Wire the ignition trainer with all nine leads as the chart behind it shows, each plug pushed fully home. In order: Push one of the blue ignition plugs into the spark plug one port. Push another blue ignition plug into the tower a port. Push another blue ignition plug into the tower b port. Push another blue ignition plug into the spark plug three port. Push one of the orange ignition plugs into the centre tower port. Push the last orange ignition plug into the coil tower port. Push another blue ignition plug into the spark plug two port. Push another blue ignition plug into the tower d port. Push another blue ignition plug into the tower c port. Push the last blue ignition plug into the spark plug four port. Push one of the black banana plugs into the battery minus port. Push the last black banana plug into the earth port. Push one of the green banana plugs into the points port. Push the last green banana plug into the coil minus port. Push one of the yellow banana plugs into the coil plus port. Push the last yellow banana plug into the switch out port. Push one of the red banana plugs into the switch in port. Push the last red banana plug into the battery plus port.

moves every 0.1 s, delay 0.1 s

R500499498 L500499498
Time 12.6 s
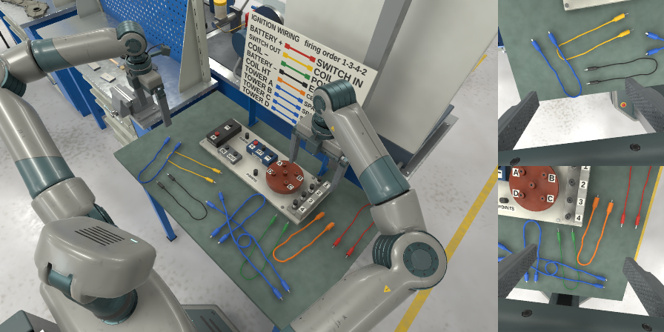C553 R546673375500600500571500430128e575637301 L424676438500600500571500430128e347615402

R500497498 L500497498
R500493498e499495502 L500493498e502493501
R500487498e499488502 L500486498e502486501
R500479498e500480501 L500478498e502479502
R500472498e499474502 L500472498e503473501
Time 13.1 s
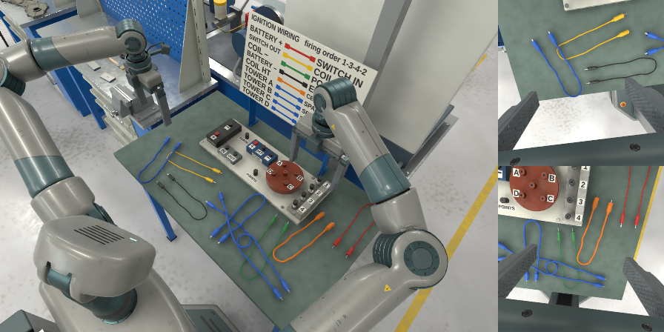C553 R546671375500600500571500430128e575635301 L424674438500600500571500430128e347613402

R500466498e498470502 L500466498e503469500
R500465498e498469502 L500465499e503468500
R500467498e498470502 L500466499e503469501
R500470498e499472502 L500469498e503470501
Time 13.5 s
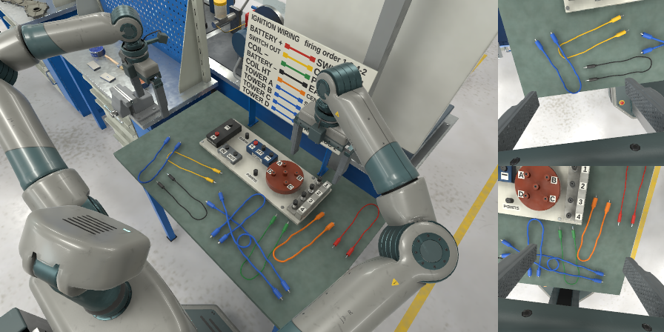C553 R546662375500600500571500430128e574626301 L424665438500600500571500430128e347605401

R500471499e499473502 L500470498e503471501
R500472499e499474502 L500472498e502472501
R500471498e499473502 L500471498e502472501
R500473498e500474502 L500472498e502472502
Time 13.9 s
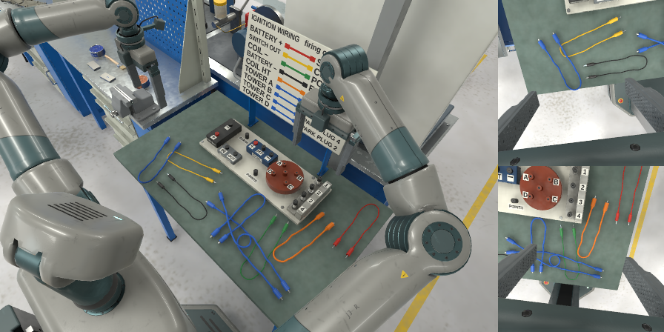C553 R546652375500600500571500430128e574617301 L424655438500600500571500430128e347595401

R500471498e500473502 L500471498e502471502
R500470498e499472502 L500470498e502470501
R500471498e499472502 L500470498e502471501
R500471498e499473501 L499471498e502471501
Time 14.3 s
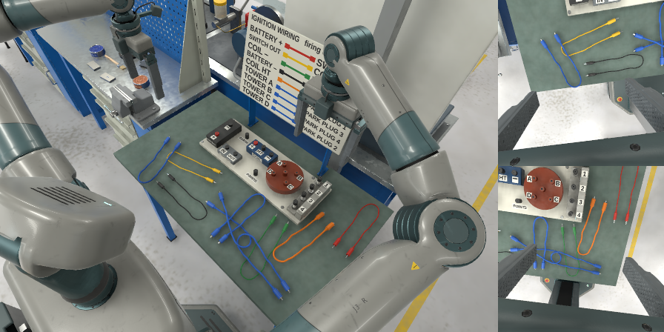C553 R546642375500600500571500430128e574606301 L424645438500600500571500430128e347584401

R500471498e499473502 L499470498e502471501
R500471498e499472502 L500471498e502471501
R500474498e500474501 L500473498e502472502
R500479498e501477501 L500478498e502475503
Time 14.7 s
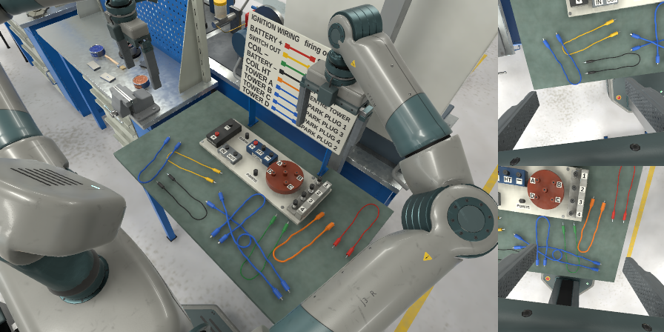C553 R546634375500600500571500430128e574599301 L424637438500600500571500430128e347577401

R500486498 L500486498
hold
hold
hold
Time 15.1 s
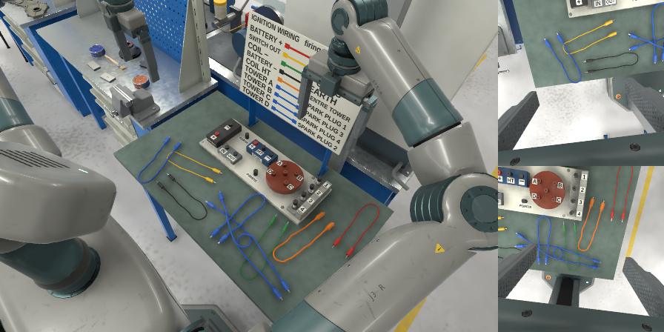C553 R546629375500600500571500430128e575593301 L424632438500600500571500430128e347571402

hold
hold
B500501501
B500509510
B500522525
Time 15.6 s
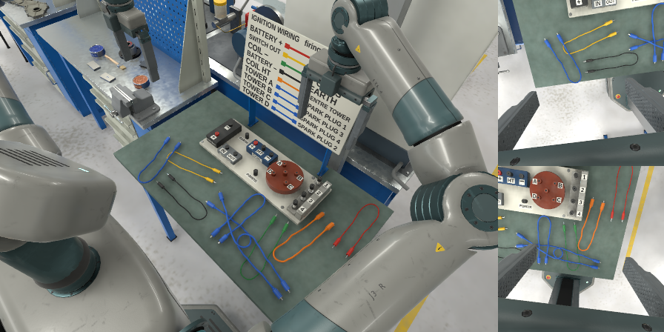C553 R546629375500600500571500430128e574593301 L424632438500600500571500430128e347571402

B500535539
B499544549
B499549555
B499549554
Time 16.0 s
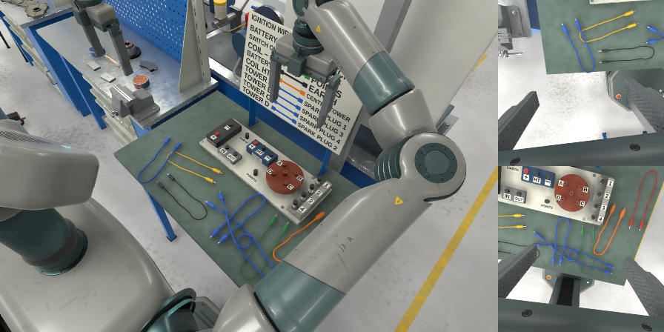C553 R520629400500600500580500439128e554593335 L391632446500600500580500440128e314572400

B499543547
B499532536
B500518522
hold
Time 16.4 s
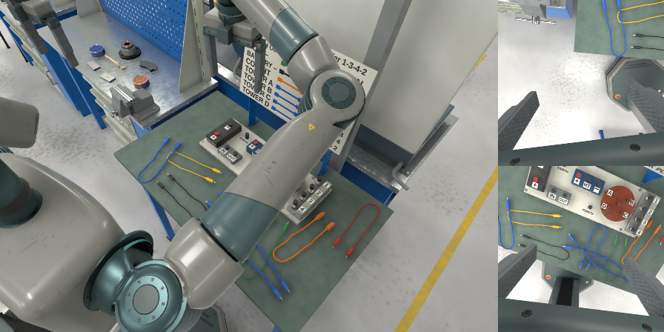C553 R490629421501600499586499449128e539593355 L356633451501600499586499450128e293571396

hold
hold
hold
hold
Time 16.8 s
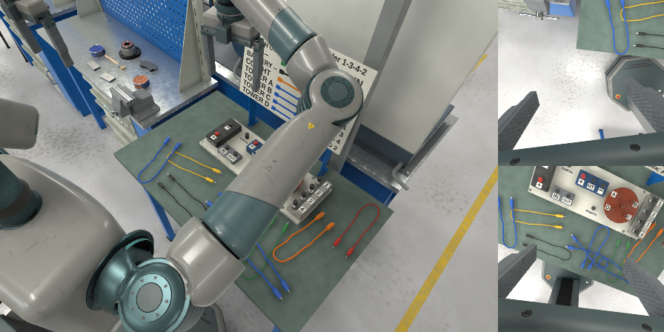C553 R491629421499600500587500450128e537593357 L357631450500600500587500451128e291570395

hold
hold
hold
hold
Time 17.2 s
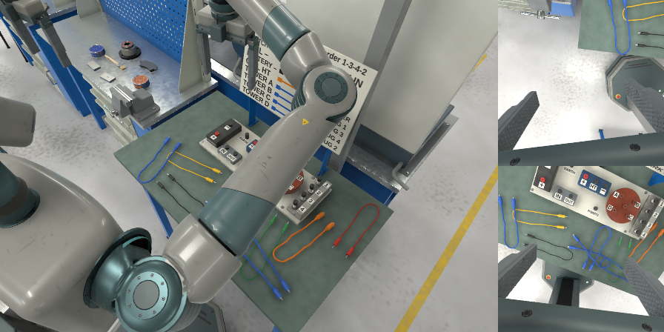C553 R488629422500600500587499451128e536593358 L354632451500600500587499451128e290571395

hold
hold
hold
hold
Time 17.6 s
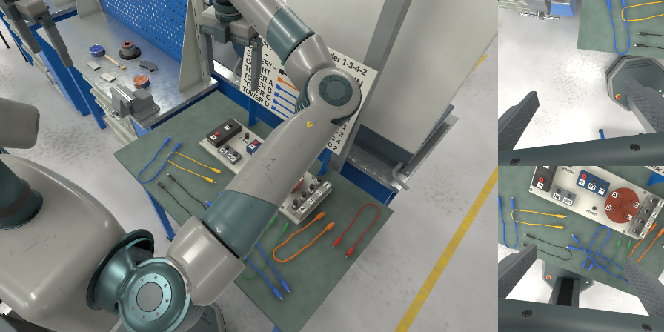C553 R490629421500600500587500451128e536593358 L356632450500600500587500451128e290571395

hold
hold
L500500498
L496502498501499500500
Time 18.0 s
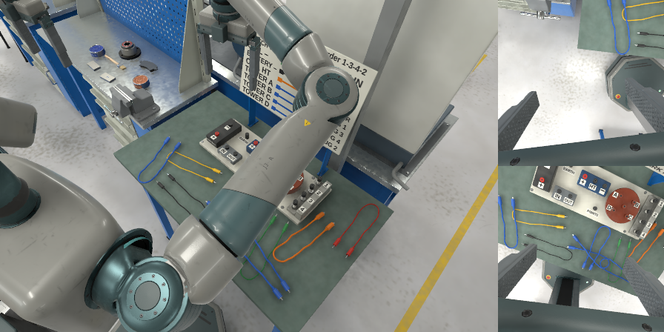C553 R489629421500600500587500451128e536593358 L355632451500600500587500451128e290571395

L492504498501498499500
L488506498e491509496
L485509498501497498500e489511495
L484512498501497498500e488514495
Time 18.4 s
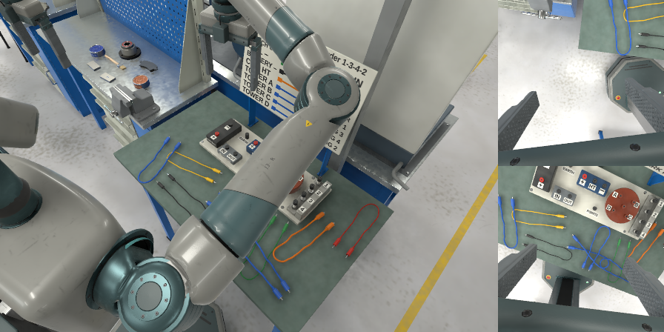C553 R489629421500600500587500451128e536593358 L353634451501600501588499452128e288574395

L483515498501497498500e485519495
L483517497501497498500e484523495
L483521497501497497500e483527495
L485524497501497497500e483531496
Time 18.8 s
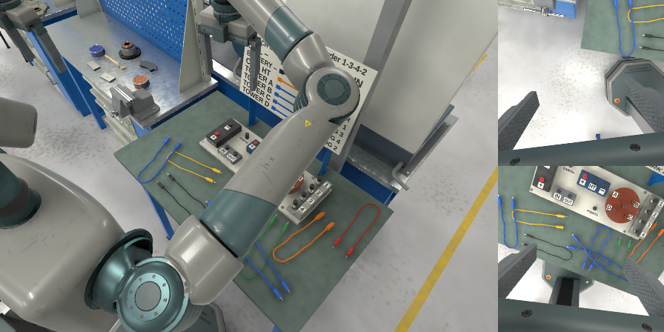C553 R489629421500600500587500451128e536593358 L348638451503600502589498455128e283580392

L487527497501497496500e483534496
L491530497501498496500
L495532497501499496500
L501534497501500496500e489542504
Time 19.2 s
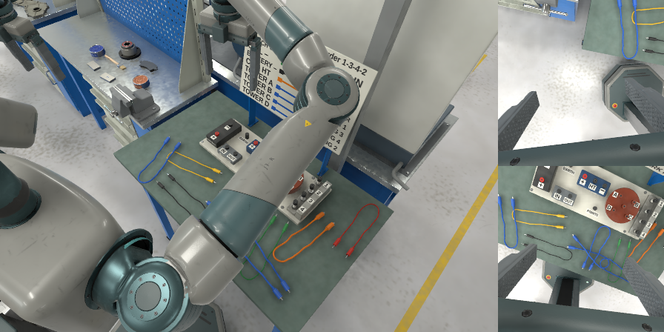C553 R489629421500600500587500451128e536593358 L343647450508600503590494458128e276591390

L507535497501501496500e492546508
L513535498501503495500e495548511
L519535499502504495500e499549514
L525534499502505496500e503548518
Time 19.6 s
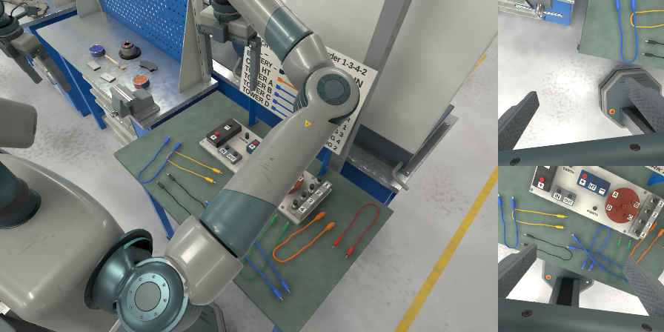C553 R489629421500600500587500451128e536593358 L345660450514599504589489457128e273608392

L532532499503506496500e508548523
L538529499503508496500e512548525
Re498501502 L543525500504509496500e516545528
L546521500504510496500e520542530
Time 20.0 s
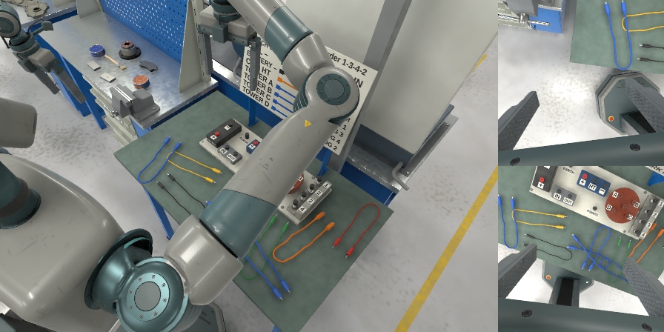C553 R489629421500600500587500451128e536593358 L353669450518598505586487451128e274618397

L549517500505511497500e522536531
L552513499506511497500e527530533
L552509499507511498500e529524533
L551506498507511498500e529519531
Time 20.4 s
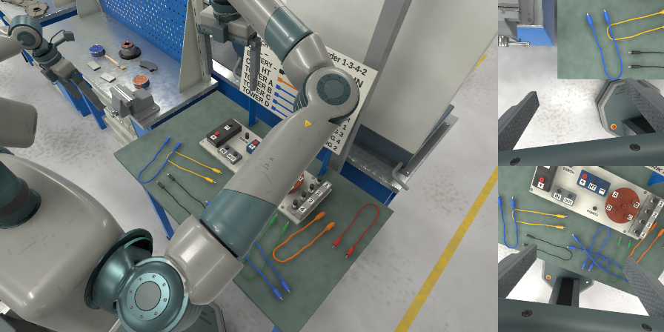C553 R489629421500600500587500451128e536593358 L368676451522597507580486441128e281630406

L549503497507511498500e530514530
L547500496507511499500e529510529
L544498496507511499500e529508527
L541496496507510499500e528504525
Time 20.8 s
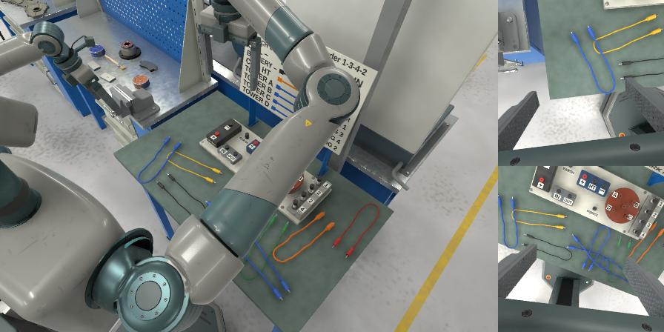C553 R489629421500600500587500451128e536593358 L385678450525596512571490430128e292636417

L537495496507509499500e526501522
L533494496507508500500e523499520
L529494495506507500500e523498518
L524494495505506500500e520498515
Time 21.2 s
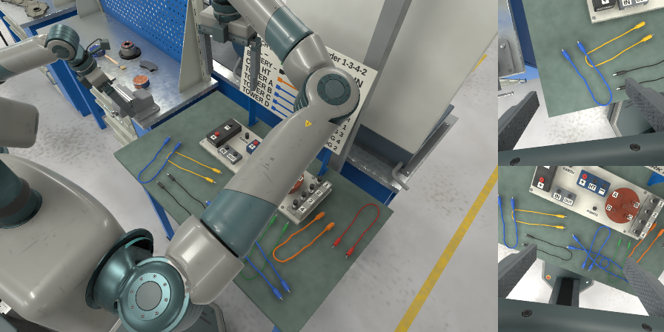C553 R489629421500600500587500451128e536593358 L396677450527595516564495423128e298636423

L520495496504505500500e515498512
L514496497503504500500e513498509
L510497497e507499506
hold
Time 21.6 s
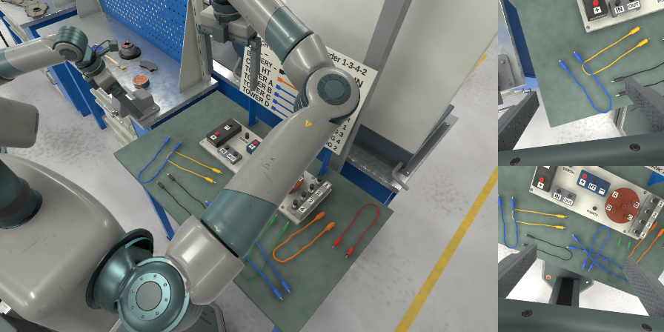C553 R489629421500600500587500451128e536593358 L403675449527594519559499419128e304635427

L503498498501501500500
hold
hold
hold
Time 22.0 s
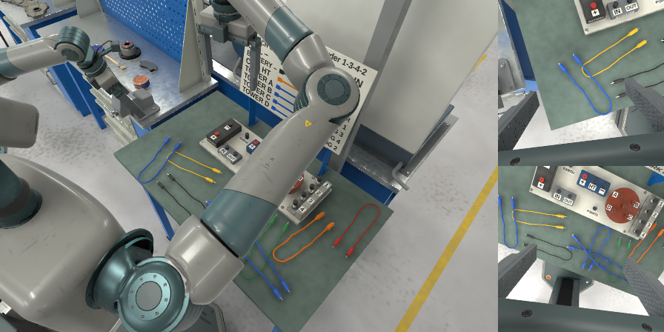C553 R489629421500600500587500451128e536593358 L404675449528594520558500419128e304635427

hold
hold
L501498496
hold
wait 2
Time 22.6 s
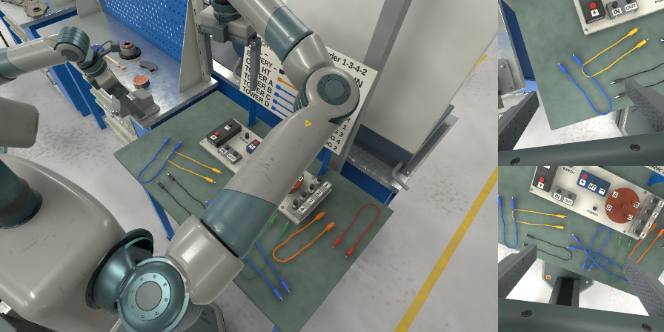C553 R489629421500600500587500451128e536593358 L404675448528594520558500419128e304635427

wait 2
R500500498
R498500497500501502500
R496501497500503504500e503501498
R492502496501505507500e505500496
R489503495501507509500e508500493
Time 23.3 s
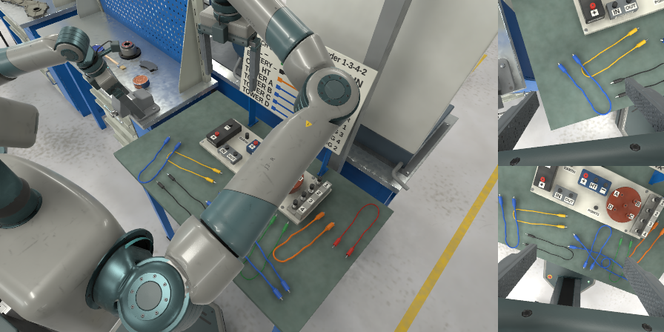C553 R489629421498600500586501450128e537593358 L404675448528594520558500419128e304635427

R485503493500509512500e510501491
R481503492499512515500e512502490
R478502491498515518500e514502488
R475500490497517520500e516503485
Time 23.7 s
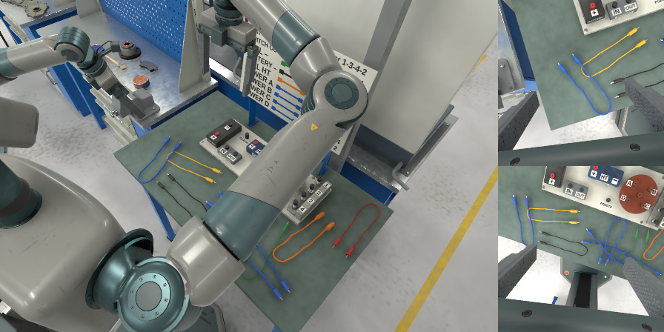C553 R484630420487599501581511442128e540593354 L404675448528594520558500419128e304635427

R472497488496520523500e518503483
R470494487493523526500e520504480
R468489487491526529500e522504477
R468484487488528531500e523506475
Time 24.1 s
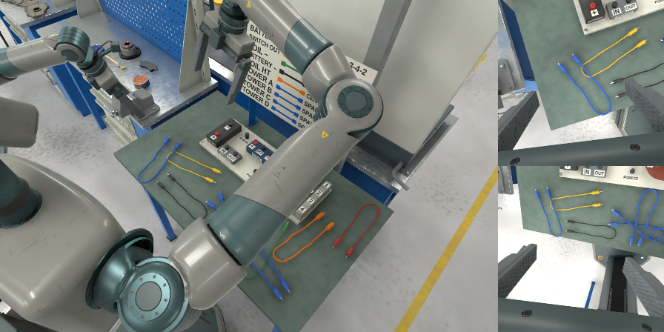C553 R474630417461592502559527424128e547594347 L404675448528594520558500419128e304635427

R469477488484531533500e523505473
R472471490481533536500e524506471
R476465494477535538500e525508468
R482460498473537540500e525508466
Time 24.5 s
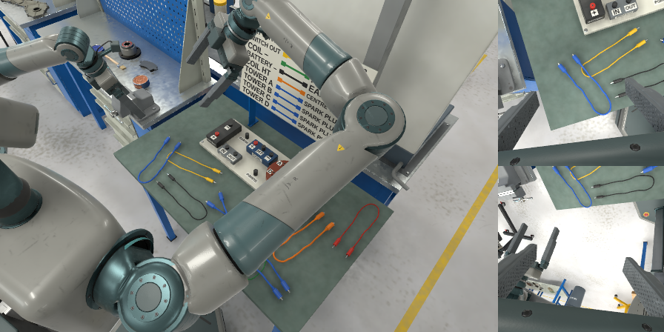C553 R465625414436577506525528407128e553594340 L404675448528594520558500419128e304635427

R491456503469539542500e524509465
R501454509465540544500e524509462
R513454515462541545500e523511461
R526457521460541547500e522510459
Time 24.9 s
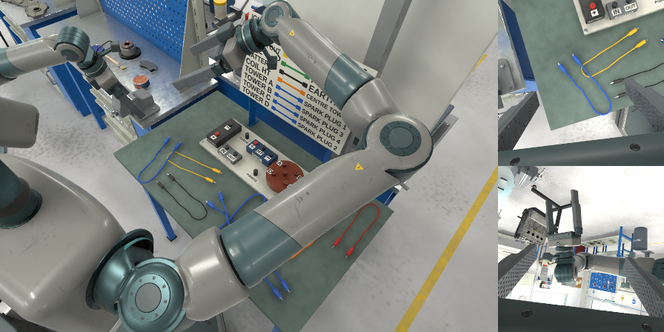C553 R461612415413546519477497403128e560596328 L404675448528594520558500419128e304635427

R539463526458540548500e521512459
R552472529456540550500e520514458
R564483530455540551500e518514458
R575496528455539552500e516513457
